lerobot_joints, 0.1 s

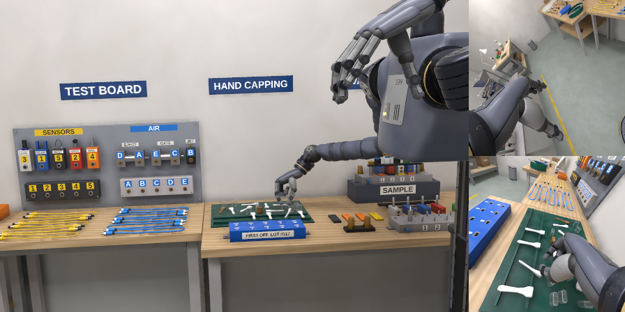R joints -32 39 42 79 89 -59 -35, 304 -587 51, 9 35 -93, 98 -20 2, 3, tips 16 34 123, 16 60 124, 6 44 73, -10 40 65, -21 39 59. L joints 68 122 -29 139 112 -73 29, 291 365 485, 0 0 -100, -100 0 0, 96, tips 15 12 123, 21 -106 124, 4 -106 125, -13 -107 122, -28 -104 102. Torso joints 807. Base. Camera 519 995 505, -2 -99 -17, -100 2 -4
{"right_j1.pos": -31.5, "right_j2.pos": 39.4, "right_j3.pos": 41.7, "right_j4.pos": 79.3, "right_j5.pos": 89.2, "right_j6.pos": -58.6, "right_j7.pos": -34.9, "right_grip.pos": 3, "right_thumb_x.pos": 15.5, "right_thumb_y.pos": 33.6, "right_thumb_z.pos": 123.3, "right_index_x.pos": 16.2, "right_index_y.pos": 60.2, "right_index_z.pos": 124.2, "right_middle_x.pos": 6.4, "right_middle_y.pos": 43.5, "right_middle_z.pos": 73.4, "right_ring_x.pos": -9.9, "right_ring_y.pos": 40.3, "right_ring_z.pos": 65.1, "right_little_x.pos": -21.3, "right_little_y.pos": 38.8, "right_little_z.pos": 59.0, "left_j1.pos": 67.7, "left_j2.pos": 122.1, "left_j3.pos": -29.4, "left_j4.pos": 138.9, "left_j5.pos": 112.5, "left_j6.pos": -73.4, "left_j7.pos": 29.1, "left_grip.pos": 100, "left_thumb_x.pos": 15.0, "left_thumb_y.pos": 12.0, "left_thumb_z.pos": 123.1, "left_index_x.pos": 21.1, "left_index_y.pos": -105.7, "left_index_z.pos": 124.2, "left_middle_x.pos": 4.0, "left_middle_y.pos": -106.2, "left_middle_z.pos": 125.3, "left_ring_x.pos": -12.6, "left_ring_y.pos": -106.9, "left_ring_z.pos": 121.5, "left_little_x.pos": -28.2, "left_little_y.pos": -104.4, "left_little_z.pos": 102.2, "t1.pos": 806.6, "forward.pos": 0.0, "left.pos": 0.0, "turn_left.pos": 0.0}

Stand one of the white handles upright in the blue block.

{"right_j1.pos": -32.6, "right_j2.pos": 36.5, "right_j3.pos": 44.5, "right_j4.pos": 78.6, "right_j5.pos": 91.0, "right_j6.pos": -58.0, "right_j7.pos": -30.1, "right_grip.pos": 12, "right_thumb_x.pos": 14.8, "right_thumb_y.pos": 28.3, "right_thumb_z.pos": 124.7, "right_index_x.pos": 14.6, "right_index_y.pos": 65.5, "right_index_z.pos": 125.4, "right_middle_x.pos": 6.4, "right_middle_y.pos": 43.6, "right_middle_z.pos": 74.3, "right_ring_x.pos": -9.9, "right_ring_y.pos": 40.4, "right_ring_z.pos": 65.2, "right_little_x.pos": -21.5, "right_little_y.pos": 38.8, "right_little_z.pos": 60.0, "left_j1.pos": 67.7, "left_j2.pos": 122.1, "left_j3.pos": -29.4, "left_j4.pos": 138.8, "left_j5.pos": 112.5, "left_j6.pos": -73.4, "left_j7.pos": 29.1, "left_grip.pos": 100, "left_thumb_x.pos": 15.0, "left_thumb_y.pos": 12.0, "left_thumb_z.pos": 123.1, "left_index_x.pos": 21.1, "left_index_y.pos": -105.6, "left_index_z.pos": 124.2, "left_middle_x.pos": 4.0, "left_middle_y.pos": -106.2, "left_middle_z.pos": 125.3, "left_ring_x.pos": -12.6, "left_ring_y.pos": -106.9, "left_ring_z.pos": 121.5, "left_little_x.pos": -28.2, "left_little_y.pos": -104.4, "left_little_z.pos": 102.2, "t1.pos": 806.6, "forward.pos": 0.0, "left.pos": 0.0, "turn_left.pos": 0.0}
